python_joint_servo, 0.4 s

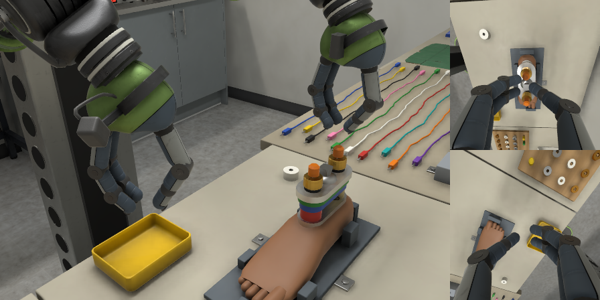R joints 12 3 102 27 -75 136, 529 -268 200, 0 0 -100, -85 -52 0, 17, tips 0 -17 145, 12 16 147, -12 16 147. L joints -21 19 82 -9 -65 -165, 612 38 208, -4 1 -100, 99 -13 -4, 12, tips 0 15 145, 12 -14 147, -12 -14 147. Torso joints 843. Base. Camera 866 -501 464, -60 65 -47, 75 66 -4
right.servo_j([0.217, 0.046, 1.785, 0.477, -1.312, 2.375])
right.gripper.move(0.017)
right.move_thumb(0.000, -0.017, 0.145)
right.move_index(0.012, 0.016, 0.147)
right.move_middle(-0.012, 0.016, 0.147)
left.servo_j([-0.361, 0.335, 1.437, -0.159, -1.136, -2.887])
left.gripper.move(0.012)
left.move_thumb(0.000, 0.015, 0.145)
left.move_index(0.012, -0.014, 0.147)
left.move_middle(-0.012, -0.014, 0.147)
torso.move(0.843)
base.move(0.000, 0.000, 0.000)

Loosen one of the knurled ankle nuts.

right.servo_j([0.215, 0.045, 1.786, 0.475, -1.312, 2.377])
right.move_thumb(0.000, -0.017, 0.146)
right.move_index(0.012, 0.017, 0.147)
right.move_middle(-0.012, 0.017, 0.147)
left.servo_j([-0.360, 0.334, 1.440, -0.158, -1.136, -2.889])
left.gripper.move(0.013)
left.move_thumb(0.000, 0.015, 0.146)
left.move_index(0.012, -0.015, 0.147)
left.move_middle(-0.012, -0.015, 0.147)
base.move(0.000, -0.001, 0.000)
